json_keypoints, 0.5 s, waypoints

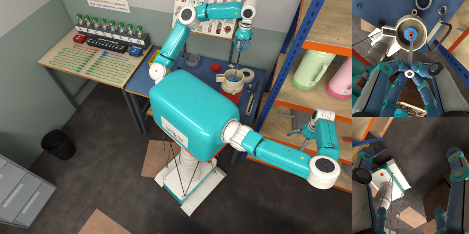R 337 -497 980, 0 -1 -100, -96 -30 0, 126, tips 0 -72 124, 72 0 123, 0 73 123, -73 0 123. L 415 14 1249, -1 0 -100, 99 16 -1, 10, tips 0 11 124, 12 0 123, 0 -13 123, -12 0 122. Base. Camera -466 -462 2019, 36 44 -82, 71 -70 -6
{"right": {"points": [336.6, -495.0, 1100.3, 406.7, -475.1, 980.2, 267.2, -518.4, 980.4], "thumb": [0.0, -72.4, 123.5], "index": [72.5, 0.0, 123.2], "middle": [0.0, 72.7, 123.3], "ring": [-72.6, 0.0, 123.2]}, "left": {"points": [416.4, 13.4, 1369.4, 430.1, 16.0, 1249.3, 400.5, 11.1, 1249.5], "thumb": [0.0, 10.6, 123.5], "index": [11.9, 0.0, 123.2], "middle": [0.0, -12.7, 123.4], "ring": [-11.7, 0.0, 122.4]}, "base": [0.0, 0.0, 0.000]}

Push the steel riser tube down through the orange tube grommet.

{"right": {"points": [336.5, -494.4, 1100.1, 406.9, -475.0, 980.1, 267.3, -518.2, 980.2], "index": [73.6, 0.0, 122.4], "middle": [0.0, 73.0, 123.8], "ring": [-73.4, 0.0, 122.5]}, "left": {"points": [416.3, 13.8, 1374.0, 425.2, 15.1, 1253.9, 405.5, 11.8, 1254.1], "thumb": [1.0, -5.2, 114.5], "index": [-9.9, 0.0, 110.2], "middle": [4.0, 9.2, 110.5], "ring": [6.3, 0.0, 111.4]}}
